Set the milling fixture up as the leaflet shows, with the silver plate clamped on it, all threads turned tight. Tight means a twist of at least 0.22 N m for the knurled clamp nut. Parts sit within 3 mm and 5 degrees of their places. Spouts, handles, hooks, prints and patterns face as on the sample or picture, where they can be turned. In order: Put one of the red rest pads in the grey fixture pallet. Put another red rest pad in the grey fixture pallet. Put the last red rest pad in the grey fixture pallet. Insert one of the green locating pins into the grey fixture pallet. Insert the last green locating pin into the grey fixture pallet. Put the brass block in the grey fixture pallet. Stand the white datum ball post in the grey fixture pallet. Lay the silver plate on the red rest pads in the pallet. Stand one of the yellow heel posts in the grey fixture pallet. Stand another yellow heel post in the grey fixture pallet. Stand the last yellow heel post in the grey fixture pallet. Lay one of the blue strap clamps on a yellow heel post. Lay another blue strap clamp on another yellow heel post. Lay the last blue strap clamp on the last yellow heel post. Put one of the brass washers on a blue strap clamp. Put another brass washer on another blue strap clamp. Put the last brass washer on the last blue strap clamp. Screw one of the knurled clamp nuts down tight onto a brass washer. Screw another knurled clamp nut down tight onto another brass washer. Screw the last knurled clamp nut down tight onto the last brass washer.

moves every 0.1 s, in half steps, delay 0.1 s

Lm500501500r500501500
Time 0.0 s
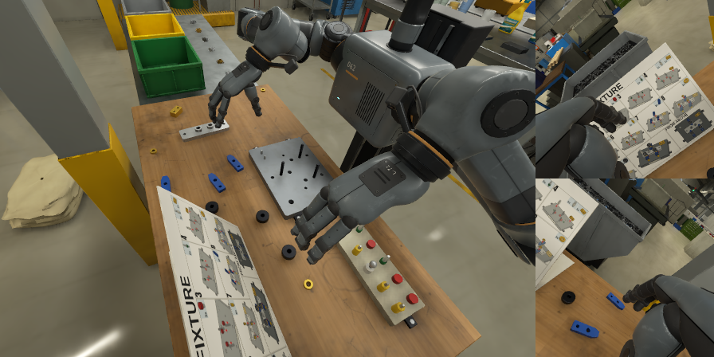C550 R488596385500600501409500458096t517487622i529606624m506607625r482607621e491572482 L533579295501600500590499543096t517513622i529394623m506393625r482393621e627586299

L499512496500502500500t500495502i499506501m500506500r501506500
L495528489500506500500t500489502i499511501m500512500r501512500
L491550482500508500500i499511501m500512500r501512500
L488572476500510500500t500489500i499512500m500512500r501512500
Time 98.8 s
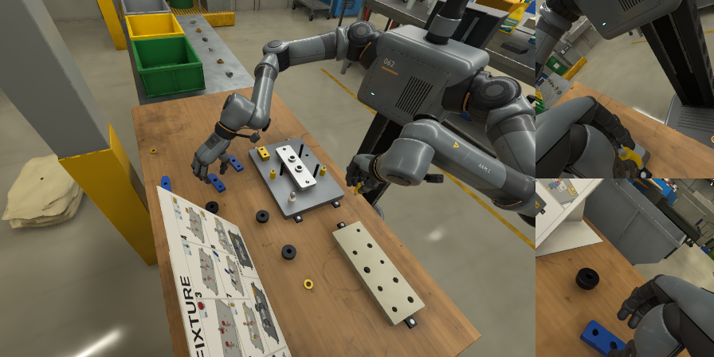C550 R469644373500600500422500437038t517520624i526574625m506574624r485574621e515593476 L575625356500600499502499400009t516467623i525440625m506442624r487447621e658594322

L473500609500504500500
L466500607500504502500e434510510
L457500601502504501500
L449500597
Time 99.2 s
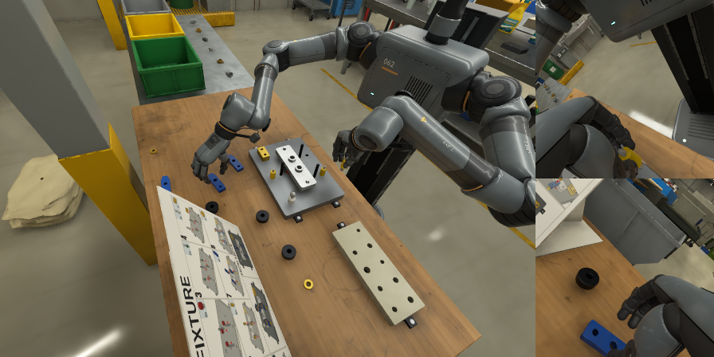C550 R469644373500600500422500437038t517520624i526574625m506574624r485574621e515594476 L569625379500600499499499400009t516467623i525440625m506442624r487447621e646597323

L440504593500504500500
L433512588
L434530574500502502500
L438546560502502501500
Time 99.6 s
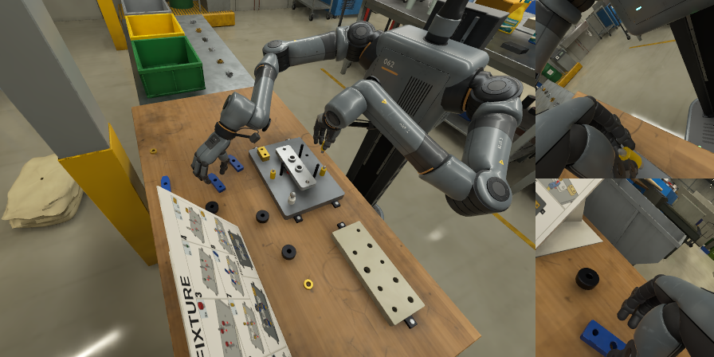C550 R469644373500600500422500437038t517520624i526574625m506574624r485574621e515594476 L556627399501600499496499400009t516467623i525440625m506442624r487447621e627599330

L459550535
L479546515
L492528502
hold
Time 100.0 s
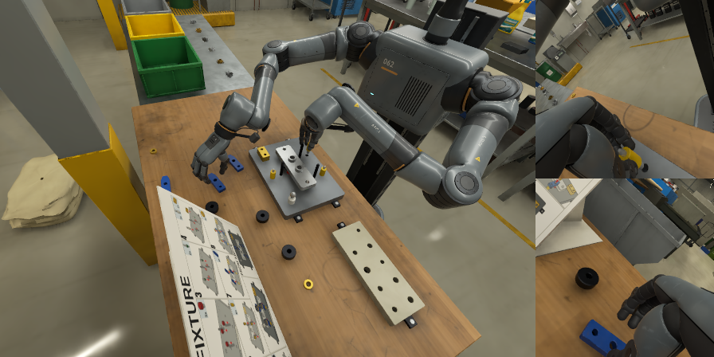C550 R469644373500600500422500437038t517520624i526574625m506574624r485574621e515594476 L548637406501600500495500400009t516467623i525440625m506442624r487447621e618603337

hold
hold
L500500500
L502504500
L502506500
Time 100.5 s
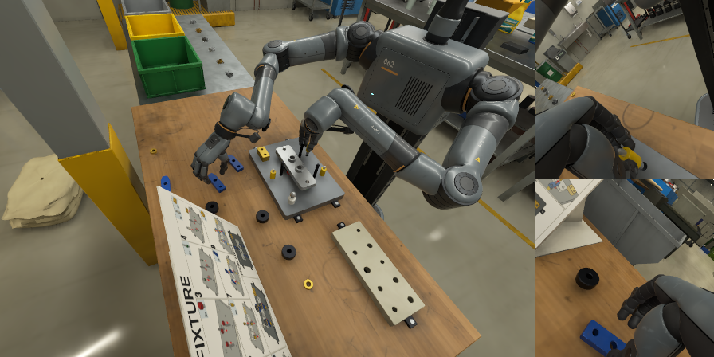C550 R469644373500600500422500437038t517520624i526574625m506574624r485574621e515594476 L548638406500600500496500400009t516467623i525440625m506442624r487447621e618603337

L500508500
L500510500
L500512500
L500512500
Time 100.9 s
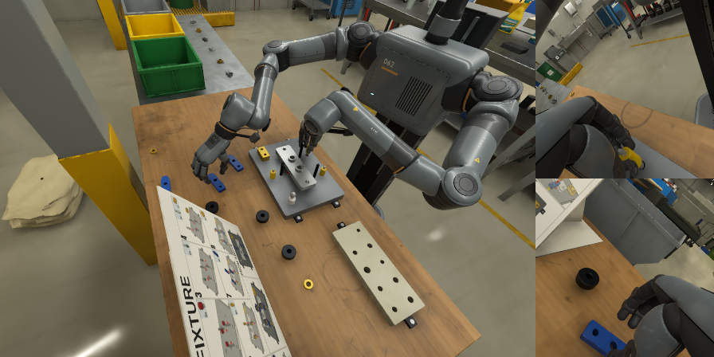C550 R469644373500600500422500437038t517520624i526574625m506574624r485574621e515594476 L548639406500600500496500400009t516467623i525440625m506442624r487447621e618604337

L502512500
L502510500
L500510500
L500510500
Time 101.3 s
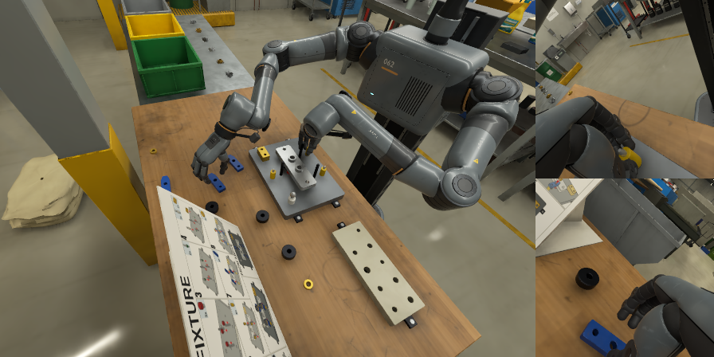C550 R469644373500600500422500437038t517520624i526574625m506574624r485574621e515594476 L548642406500600500495500400009t516467623i525440625m506442624r487447621e619605337

L500508500t503487496i499511496
hold
L500500500
hold
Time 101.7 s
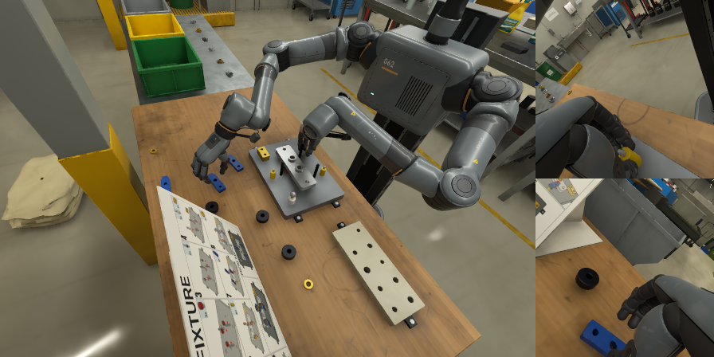C550 R469644373500600500422500437038t517520624i526574625m506574624r485574621e515594476 L548643406500600500496500400009t516467623i525441625m506443624r487447621e619606337

hold
hold
hold
hold
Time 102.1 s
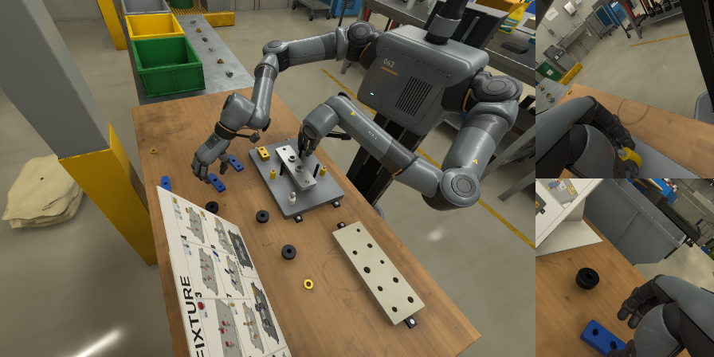C550 R469644373500600500422500437038t517520624i526574625m506574624r485574621e515594476 L548643406500600500495500400009t516467623i525441625m506443624r487447621e619606337

R500514500 L502498500t502488497i499509497m500503499
R500528500t500503500i500498500m500498500r500497500 Lt501494499i500504499m500502500
R500536502t500505500i500495500m500495500r500495500 L500498500t500501500i500499500m500499500
R500532502r500495500 L500496500r500499500
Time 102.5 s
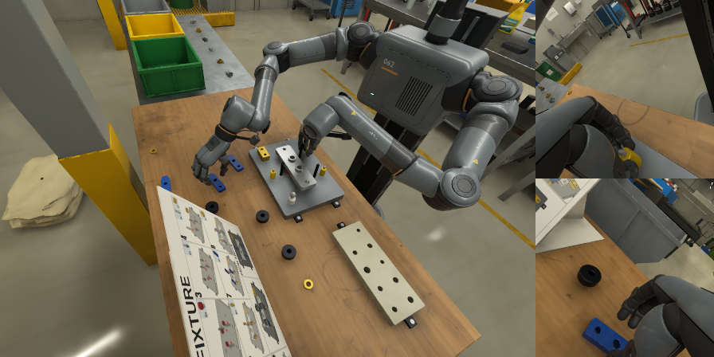C550 R469647373500600500422500437037t517520624i526574625m506573624r485573621e516595475 L548643406500600500495500400010t516468623i525440625m506443624r487447621e619606337

R500520500t500504500i500495500m500495500r500495500 L500488500t500501500i500498500m500498500r500498500
Rt500504500i500495500m500495500r500495500 L500476500t500502500i500498500m500498500r500497500
R502500500t500499500i500495500m500495500r500495500 L502468500t500504500i500496500m500496500r500495500
Ri500495500m500495500r500495500 L502460500t501502500i500499500r500495500
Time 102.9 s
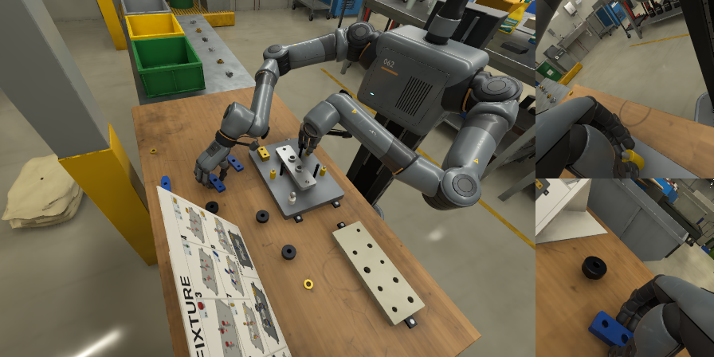C550 R469651374500600500422500437026t517525624i525567625m506567624r486567621e516597475 L548640406500600500496500400014t516470624i525438625m506441625r487445621e619605337

Rt500503500i500499500m500499500r500496500 L504444491500496500500t501506500i501494500m500491500r499490499
Rt501512497i500497498m500499499 L507430478500490500500t501510500i501489500m500487500r499487500
Rt502520495i500493498m500498499 L517434453500480500500t500509500r499489500
R500498500t502521494i499491497m500496498r500496499 L525446432502470500500r499490500
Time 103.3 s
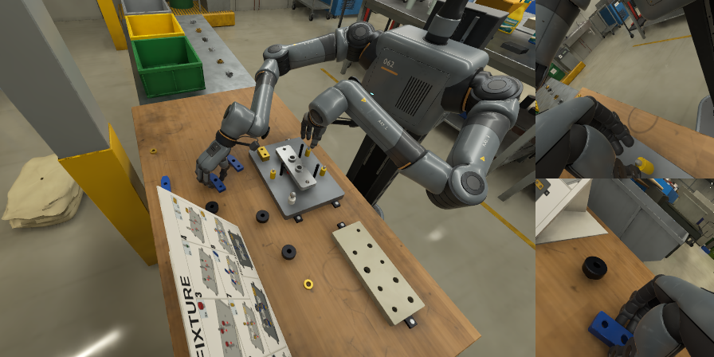C550 R469651374500600500422500437023t517525624i525565625m506565625r486562621e516597475 L549628403500600500499500400028t517476624i525432625m506432624r486435621e619600335

R500490500i499489497m500495498 L528466419502464500500t500502500
R502476500t501518495m500494498 L527482417500464500500m500499500r500496500
R504448501r500496498 L527492417500464500500
R509420504500496500500 L527498417500462498500
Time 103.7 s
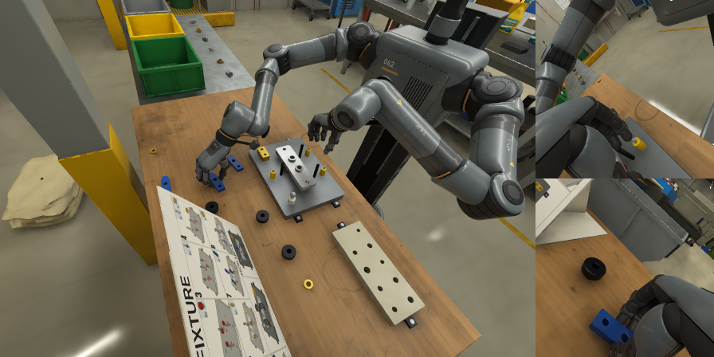C550 R469649374500600500422500437021t517528623i525565624m506565624r486561621e516596476 L554620387500600501524501403040t517481624i526425625m506425624r485426621e634598327

R525404510500486500500e490454525 L528500419500462498500e582484480
R544406518500478500500 L529500417500464500500
R558428527500470500500 L528498419498464500500
R569456531500464500500 L528500419498464500500
